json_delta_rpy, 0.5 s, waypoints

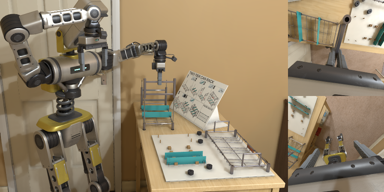R 326 -102 477, 0 0 -100, 0 -100 0, 110. L 284 421 289, 4 -4 -100, 67 -74 6, 9. Base. Camera 1251 -917 742, -60 74 -31, 78 63 1

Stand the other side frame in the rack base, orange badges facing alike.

{"right": {"position": {"x": 0.1, "y": -0.1, "z": 0.0}}, "left": {"position": {"x": -1.8, "y": 1.6, "z": -9.9}, "rotation": {"roll": -0.6, "pitch": 0.1, "yaw": 0.0}, "grip": 0.00}}
